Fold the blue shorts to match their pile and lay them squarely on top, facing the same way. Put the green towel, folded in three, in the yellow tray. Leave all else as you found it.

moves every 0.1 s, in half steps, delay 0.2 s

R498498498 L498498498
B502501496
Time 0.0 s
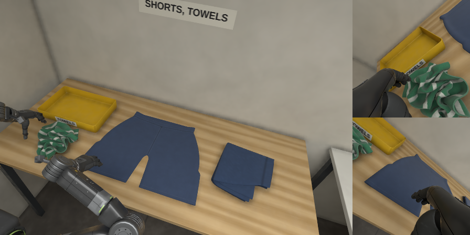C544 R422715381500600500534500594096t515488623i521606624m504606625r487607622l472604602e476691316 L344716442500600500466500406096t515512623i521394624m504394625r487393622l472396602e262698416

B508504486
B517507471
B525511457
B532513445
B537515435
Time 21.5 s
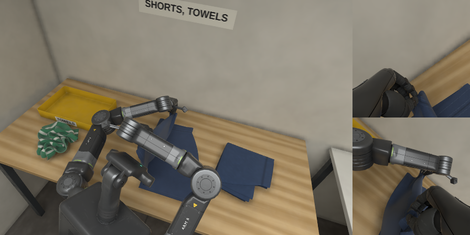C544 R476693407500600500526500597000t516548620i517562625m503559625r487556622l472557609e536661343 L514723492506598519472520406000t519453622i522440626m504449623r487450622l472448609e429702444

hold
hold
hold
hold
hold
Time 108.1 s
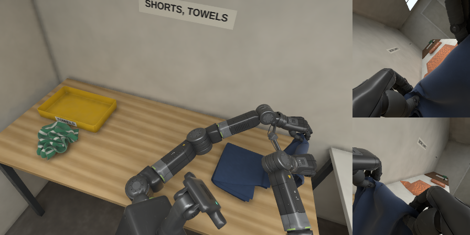C544 R639683379539586533592460497000t521544622i521562627m503556625r488551622l472552610e599676287 L656683415559581503422556528000t522454622i519438627m503445625r487450621l472448609e541692413

R494500501491504519500 L492502499500504500500
R494500501491504517500 L489502502
R493500503493504517500m501489495 L490502500498504500500
R494502501493504515500 L489504502
R491504503492502511500 L489504502500504500500
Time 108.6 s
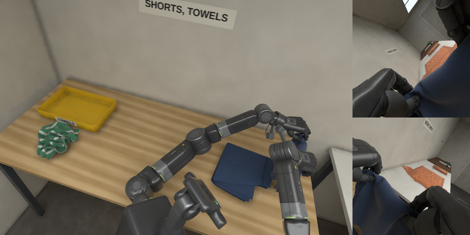C544 R638684380523594525597478496000t521544622i521561627m503556625r488551622l472552610e595674294 L655684416559581501423556530000t522454622i519438627m503445625r487450621l472448609e540694414

R489506502490502508500t500533481m502489495r500498500 L488506500500504500500
R487510504490502508500 L486510501498504500500
R487516504491502506500i498471487e484496521 L483518505
R482526507491502506500e484496520 L481526507496502501500
R479530506493502505500e491500517 L477532506495504503500
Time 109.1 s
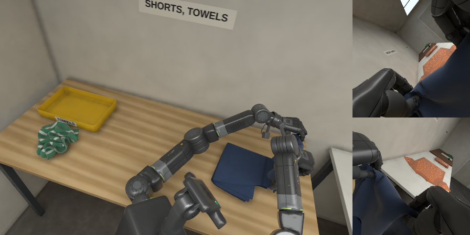C544 R635687381514598517599487496000t521544623i521561627m504556625r487551622l472552610e591674301 L652687417559581498424556532000t522454622i519438627m503445625r487450621l472448609e539697417

R476538508493502505500 L474536508495504503500
R476536508 L476534510494504501500e477524526
R483522505498500502500 L483522505e485514518
Le497508504
hold
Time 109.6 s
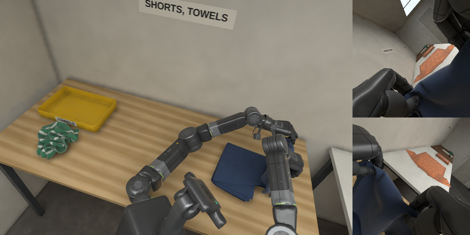C544 R630696384510599511599490495000t521544623i521561627m504556625r487551622l472552610e590675304 L647696420558581493424557531000t522454622i519438627m503445625r487450621l472448609e533704424

hold
hold
hold
hold
R499498496
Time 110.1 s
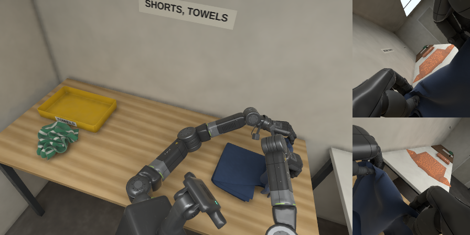C544 R630696384510599511599490495000t521544623i521561627m504556625r487551622l472552610e590675304 L647696420558581493424557531000t522454622i519438627m503445625r487450621l472448609e532705425

hold
hold
hold
hold
hold
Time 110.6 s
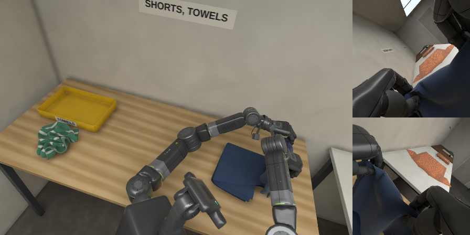C544 R630696384510599511599490495000t521544623i521561627m504556625r487551622l472552610e590675304 L646696420558581493424557531000t522454622i519438627m503445625r487450621l472448609e532705425

hold
hold
hold
hold
hold
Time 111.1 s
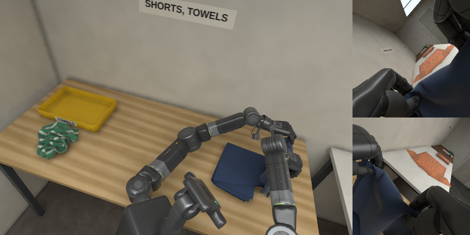C544 R630696384510599511599490495000t521544623i521561627m504556625r487551622l472552610e590675304 L646696420558581493424557531000t522454622i519438627m503445625r487450621l472448609e532705425

hold
R498498498493502503500 L496498497499500496500
R498498500487504506500 L494498497497500491500
R495498503484506507500 L494500501498498489500
R493498503484506507500 L494500501497498491500
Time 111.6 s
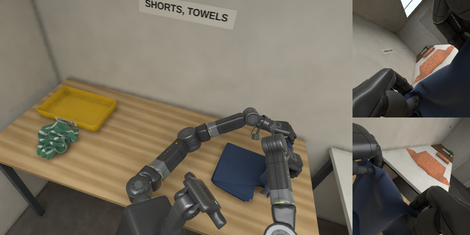C544 R630696384508599506600492495000t521544623i521561627m504556625r487551622l472552610e587675307 L646696420560580492425559531000t522454622i519438627m503445625r487450621l472448609e531706426

R494500499487504506500 L492500499497500493500
R494502499491504504500 L492502499497500493500
R494504499493504503500 L492504499
R490506500493502503500 L490504500
R488508500 L487508504
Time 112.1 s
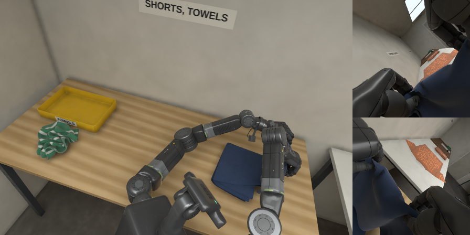C544 R629697385503600496600497491000t521544623i521561627m504556625r487551622l472552610e581676316 L645697420564576491429564529000t522454622i519438627m503445625r487450621l472448609e528709429

R484514501498500502500 L485514503
R481522503498502502500 L483520503
R479526504497502504500 L479524504
R477528506 L476526508
R476528508500500502500 L476526508
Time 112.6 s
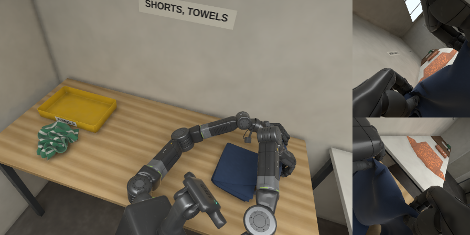C544 R625701386501600493600498490000t521544623i521561627m504556625r487551622l472552610e579678319 L642701422565576491429564529000t522454622i519438627m503445625r487450621l472448609e525713431

R477528506500500502500 L476526508
R477528506 L476526508
R475526506 L476526508
R475524506 L476524508
R475522506 L476522508
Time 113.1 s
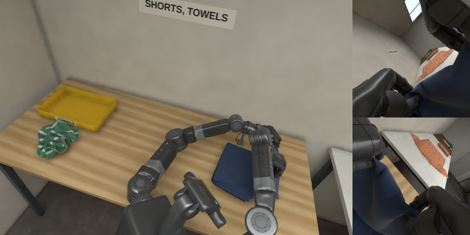C544 R619710390500600492600500490000t521544623i521561627m504556625r487551622l472552610e581682319 L635710425565576491429564529000t522454622i519438627m503445625r487450621l472448609e516720436

R474524508502500498500 L474522508500502502500
R474524508 L474522510
R474524508502500498500e497506506 L474522510497502504500e478510508
R470524509502502498500 L474524511497502504500e476508508
R470524509503502496500 L472524511499502504500
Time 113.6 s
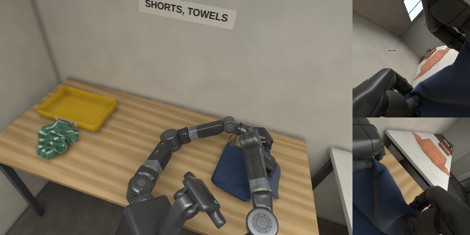C544 R613716392501600493600499490000t521544623i521561627m504556625r487551622l472552610e582684320 L629716428564576490428564529000t522454622i519438627m503445625r487450621l472448609e511723438

R470524509503500496500 L472524511499502504500
R472524509503500496500 L474522510499504504500
R481514505503500496500 L483514505
hold
hold
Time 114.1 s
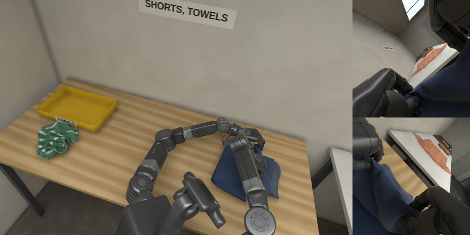C544 R606723396504600495599495490000t521544623i521561627m504556625r487551622l472552610e582686321 L622723432561578487427562530000t522454622i519438627m503445625r487450621l472448609e504726440

hold
hold
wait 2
L500496498
hold
hold
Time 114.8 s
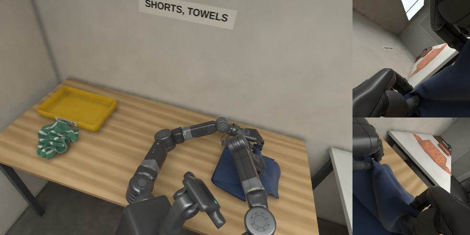C544 R606723396504600496599495490000t521544623i521561627m504556625r487551622l472552610e582686321 L622723431561578487427561530000t522454622i519438627m503445625r487450621l472448609e504726440

hold
R490506500504500499500 L489506502500500502500
R479516504509498497500 L481516507497502504500
R474522508509498497500 L476520510497504506500
R474520508508498499500 L476518508497504506500
R475520506508498499500 L476518508497502506500
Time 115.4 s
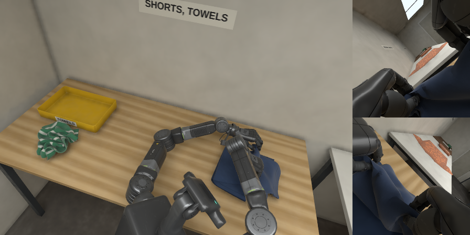C544 R604725396505600498599495491000t521544623i521561627m504556625r487551622l472552610e583687320 L621725432560579487426561530000t522454622i519438627m503445625r487450621l472448609e502727441

R477518506509498497500 L476518508497502506500
R477518506509498497500 L478516510497504506500
R474516508509498497500 L478516510
R476516508511498498500 L476514510499502504500
R476514508509496497500 L476512508499504506500
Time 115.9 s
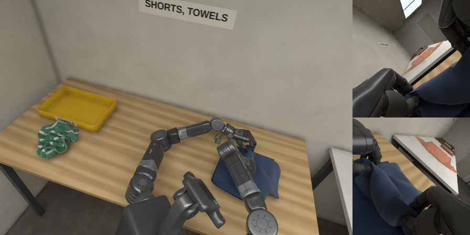C544 R597730399507600506599493492000t521544623i521561627m504556625r487551622l472552610e584689320 L614731435555582482424558531000t522454622i519438627m503445625r487450621l472448609e498729441

R477514506509498497500 L476512508497504506500
R475512506509498497500 L478514508497504504500
R474512508509498497500 L476512510497502504500
R474510508506498499500 L476510510497502504500
R474510508506498499500 L476508508499502504500
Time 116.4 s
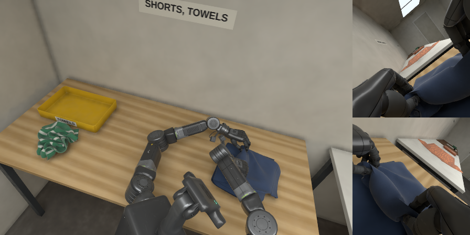C544 R592735402509599514599491494000t521544623i521561627m504556625r487551622l472552610e585692321 L609735438552583479423556532000t522454622i519438627m503445625r487450621l472448609e494731442

R474510508509498497500 L476508508499502504500
R475510506511498498500 L476508508499502504500
R475510506511498498500 L476508508
R476508508511496496500e495502505 L478506508500500502500
R474508508511496496500 L478506508
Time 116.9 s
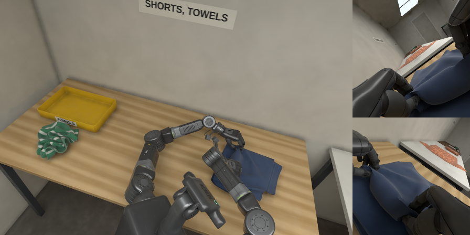C544 R585738405512597522599489495000t521543623i520561627m504556625r487551622l472552610e584694322 L602738441548585477422553532000t522454622i519438627m503445625r487449621l472448609e489731443

R475506506513498496500 L476506508502500502500
R477508506514498499500 L478506508
R485506503 L487502504e489494502
hold
L498498498
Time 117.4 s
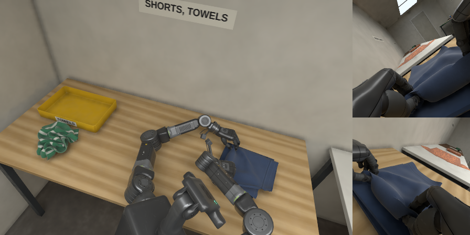C544 R580740407515594531599486495000t521543623i520561627m504556625r487550622l472552610e583695323 L597740444547585477421552532000t522454622i519438627m503445625r487449621l472448609e485732443

hold
L498498500
R495502503 L500498502
R497500508 L499496506
R498498512497498504500 L500496510
R500498512497498506500 L500496512
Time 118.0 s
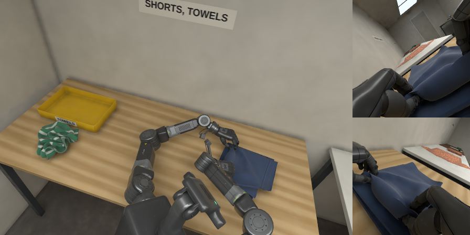C544 R579740408515594532599486496000t521543623i520561627m504556625r487550622l472552610e583695324 L596740444547585477421552533000t522454622i519438627m503445625r487449621l472448609e485731443

R502496511 L502496511
R503496509499498504500 L501494508
Rt498525487i499477491m501492496r500502500l500502500 L499496504t497479489i501522492m501507497r500499500l500498500
R500498502t496507497i500488496m500498499r500506500l500505500 Lt494496498i501512496m501501499r500495500l500495500
R500498500500500500500t495494501i502496498m500502500r500508500l501506500 Lt493509502i501505498m501498500r500493500l501494500
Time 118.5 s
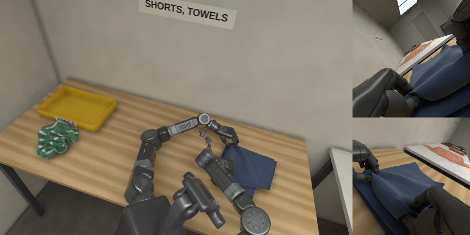C544 R579739411512595530599489497000t521543623i520561627m504555625r487550622l472552610e581695325 L597740447547585477421552532000t522454622i519438627m503445625r487449621l472448609e486731443

R500498498t494492501i503497498m500503500r500507500l500505500 Lt492510503i500504499m500498500r500494500l500494500
Rt494494501i502497498l500505500 L500496498t492508502i501503499m500498500l500496500
Rt495496500i501499499m500504501r500503500l499505500 Lt494507500i501500499m500497500r500497500l500496500
Rt497495500i501502500m500506501r500504500l500505500 Lt496507499i500497499m500496500r500496500l500496500
Ri500503500
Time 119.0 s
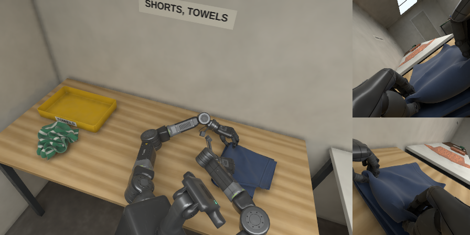C544 R579739411511595530599489497010t516534625i521559625m504558625r487559622l473559609e581695325 L597740448547585477421552532008t516465625i521441626m504442625r487442621l472440609e486731443

Rm500504500 Lt500502500m500499500l500498500
Rt500498500i500504500m500505500r500503500l500503500 Lt502501500i500496501m500497500r500496500l500496500
Rt502499500i500504500m500506500r500504500l500504500 Lm500497500
Rr500503500 Lt502500500m500497500
Li500499500
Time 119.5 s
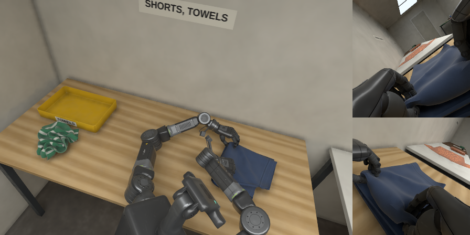C544 R579739411511595530599489497021t513528625i522563625m504566625r488564622l473566610e581695325 L597740448547585477421552532020t513472624i521437625m504437625r487436621l472434609e486731443

Rt500497500i499503500m500504500r500503500l500503500 Lt501502500i500497500m500497500r500498500l500497500
Ri499503500m500504500r500504500l500503500 Lt500504500i500496500m500496500r500496500l500496500
Lt500503500m500497500
hold
Rt500497500i500503500m499503500r500503500l500503500 Lt500502500i500498500m500498500r500498500l500498500
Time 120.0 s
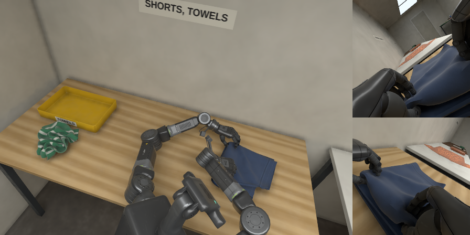C544 R579739411511595530599489497028t515526625i521567625m504571625r487568622l473570610e581695325 L597740448547585477421552532026t515473624i521433626m504433625r487432621l472430609e486731443

Rt500496500i500504500m499504500r500504500l500504500 Lt500504500i500496500m500496500r500496500l500496500
Rm500504500r500503500 Lm500497500
hold
Rt500497500i500503501m500503501r500503500l500503500 Lt500503500i500498500m500498500r501498500l500498500
Rt501496500i500504501m500505501r500504500l500504500 Lt501506501i500496500m500496500r501497500l500496500
Ri500503500 Li500497500r500497500
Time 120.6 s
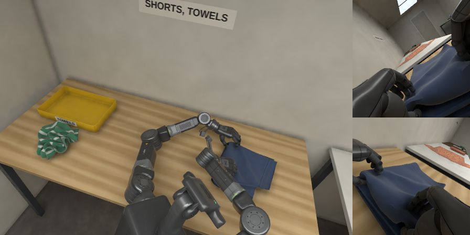C544 R580739411511595530599489497037t514522625i521572625m504575625r487573622l473574610e581695325 L597740448547585477421552532035t515478624i521428626m504428625r487427622l472425609e486731443

Rt500498500m500503500 Lt501506501
Lt500506500
Rm501500500 Lt500506500
Rt500497500i500504500m500502500r500503500l500503500 Lt500507500i500499500m500499500r500499500l500499500
Rt500496500m500504500r500504500l500504500 Lt500510500i500496500m500497500r500497500l500497500
Rt500497500r500503500 Lt500511500r500497500
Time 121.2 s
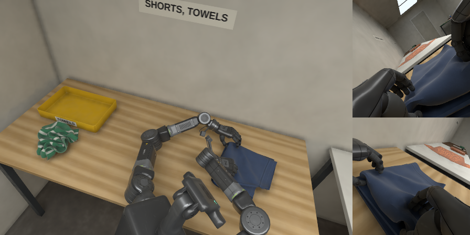C544 R580739411511595530599489497045t515517625i521576625m504579625r487577622l473579610e581695325 L597740448547585477421552532042t515481624i521424626m504424625r487423622l472421609e486730443

hold
Rm500501500 Lt500509500
hold
Rm500499500
Lt499508500
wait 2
R496492497 L496498497
R494488499m500499500 L494494499t499507501
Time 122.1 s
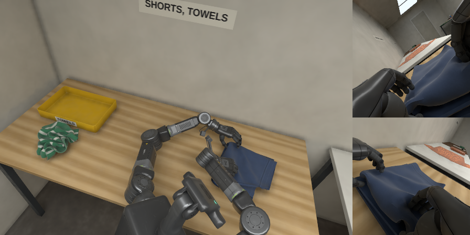C544 R580739411511595530599489497050t515514625i521578625m504580625r487580622l473582610e581695325 L597739448547585477421552532051t515487624i521421626m504421625r487421622l472419609e486730443

R494482499 L494488501502500502500t499506501
R494478499502498502500 L494480501t500499500
R494474497 L492474499502500502500t500494500
R495472495502498502500 L490474498503500505500t500499500i500501500
R497470493500496502500 L492472499503500505500t500495500
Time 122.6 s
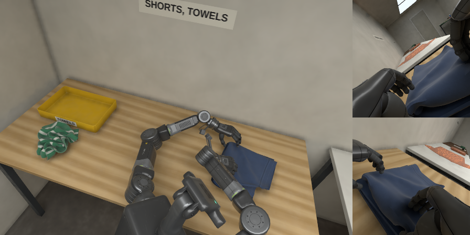C544 R578736412510595531599490498050t515514625i521579625m504579625r487580622l473582610e581694325 L596737448546586478420551533055t515491625i521421626m504421625r487421622l472419609e486729443

R499466492500494500500e499476492 L492470501503500505500t501495500i500503500m500502500r500502500l501501500
R501464486500492500500e503466484 L490466498503498507500t500498500i500502500
R500462480498490502500e504456476 L488464498504496509500t500496500i500503500m500503500r500503500l500503500
R502460468496486501500 L489462496504494509500t500494499i500504499
R506458458494482501500 L489460494504492509500t500498500i500503500m500502500r500502500
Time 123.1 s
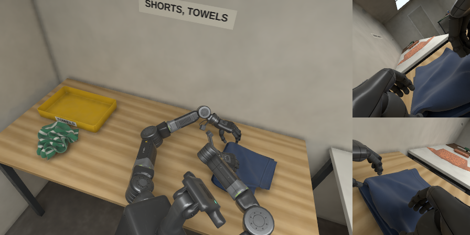C544 R578728410508595531600491503050t515514625i521579625m504579625r487580622l473582610e581688322 L593730449542589480418546533048t515486625i521423626m504423625r487422622l473420609e486725444

R509458449492480501500e525462450 L489460492506490511500t500498500r500502500l500502500
R510458443489478502500e522454443 L489460492506490513500t500492499i500505499m500503499r500503500l500503500
R510456435487474502500 L488456490508488514500t500498500i500501500m500502500l500502500
R510458431487472502500 L488460490508486514500t500497500i500502500r500503500l500503500
R513458429487472502500 L490460488508486512500t501491498i500506499m500503499
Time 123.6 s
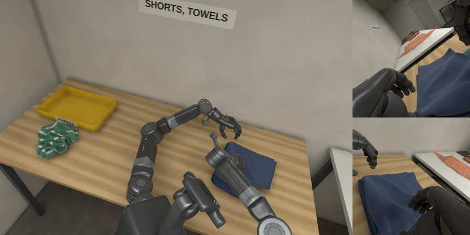C544 R580717398502597525598493521050t515514625i521579625m504579625r487580622l473582610e587678310 L590721448534593488411536528035t515478624i521429625m504426625r487426622l472424609e487719444

R513460429487472502500 L490462488508486512500t500501500i499500500m500501500r500502500l500503500
R512464433487472502500 L492464488506486511500t500496500i500502500m500502500
R512468435488474500500e521492441 L492466490506488511500t499502501i500499501r500502500
R510472443490478500500 L494472491506490511500t500498500i500501500m500501500e509474497
R508476455492482501500 L494476491504490509500t500502500i500499500m500501500
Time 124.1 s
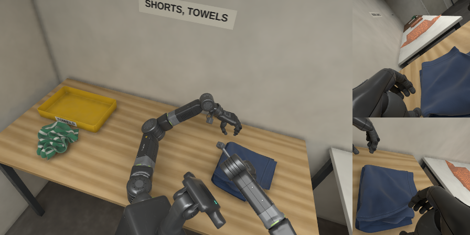C544 R583708380496599514589497545050t515514625i521579625m504579625r487580622l473582610e596675292 L587711446524597498405524518029t515474624i521431625m504429625r487429622l472427609e488712444

R505486472
R500494488
R498498498
hold
hold
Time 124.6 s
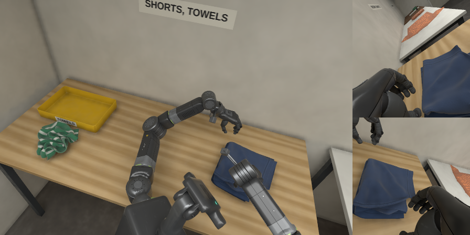C544 R584704372495599508584500554050t515514625i521579625m504579625r487580622l473582610e599674283 L586708445519598501403519514031t515476624i521431625m504430625r487430621l472427609e490708444

B498504505
B495510514
B490518524
L491496503 B486525534
B482532543
